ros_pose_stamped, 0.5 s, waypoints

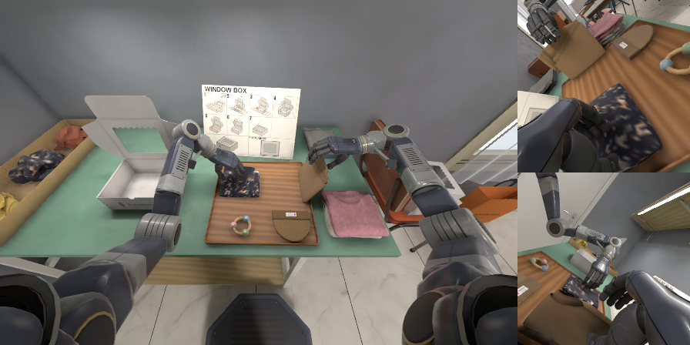R 549 -214 132, 1 56 -83, 2 83 56, 50, tips 16 14 124, 21 79 125, 4 79 125, -12 81 122, -28 81 109. L 559 114 42, 0 -1 -100, 2 100 -1, 34, tips 16 -24 124, 21 -71 125, 4 -74 125, -13 -75 122, -27 -77 109. Base. Head 0 49. Camera 111 -1 586, 66 0 -75, 0 -100 0
right_pose: {position: {x: 0.5486, y: -0.2141, z: 0.1325}, orientation: {x: 0.011, y: 0.955, z: 0.295, w: 0.000}}
right_gripper: {position: 0.0497}
right_thumb: {thumb_x: 0.0155, thumb_y: 0.0145, thumb_z: 0.1241}
right_index: {index_x: 0.0211, index_y: 0.0790, index_z: 0.1253}
right_middle: {middle_x: 0.0039, middle_y: 0.0793, middle_z: 0.1250}
right_ring: {ring_x: -0.0121, ring_y: 0.0807, ring_z: 0.1219}
right_little: {little_x: -0.0277, little_y: 0.0814, little_z: 0.1094}
left_pose: {position: {x: 0.5586, y: 0.1141, z: 0.0415}, orientation: {x: 0.008, y: 1.000, z: -0.003, w: 0.000}}
left_gripper: {position: 0.0338}
left_thumb: {thumb_x: 0.0155, thumb_y: -0.0239, thumb_z: 0.1237}
left_index: {index_x: 0.0209, index_y: -0.0712, index_z: 0.1251}
left_middle: {middle_x: 0.0036, middle_y: -0.0742, middle_z: 0.1248}
left_ring: {ring_x: -0.0127, ring_y: -0.0749, ring_z: 0.1220}
left_little: {little_x: -0.0274, little_y: -0.0770, little_z: 0.1089}
base: {forward: 0.0000, left: 0.0000, turn_left: 0.000}
head: {pan: 0.001, tilt: 0.849}

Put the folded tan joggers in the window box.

right_pose: {position: {x: 0.5492, y: -0.1948, z: 0.1276}, orientation: {x: 0.010, y: 0.985, z: 0.175, w: 0.001}}
right_gripper: {position: 0.0341}
right_thumb: {thumb_x: 0.0149, thumb_y: 0.0217, thumb_z: 0.1241}
right_index: {index_x: 0.0210, index_y: 0.0692, index_z: 0.1254}
right_middle: {middle_x: 0.0040, middle_y: 0.0706, middle_z: 0.1250}
right_ring: {ring_x: -0.0121, ring_y: 0.0699, ring_z: 0.1220}
right_little: {little_x: -0.0278, little_y: 0.0738, little_z: 0.1094}
left_pose: {position: {x: 0.5583, y: 0.1146, z: 0.0377}, orientation: {x: 0.008, y: 1.000, z: -0.002, w: -0.001}}
left_gripper: {position: 0.0385}
left_thumb: {thumb_x: 0.0155, thumb_y: -0.0206, thumb_z: 0.1243}
left_index: {index_x: 0.0209, index_y: -0.0734, index_z: 0.1253}
left_middle: {middle_x: 0.0036, middle_y: -0.0743, middle_z: 0.1248}
left_little: {little_x: -0.0275, little_y: -0.0770, little_z: 0.1087}
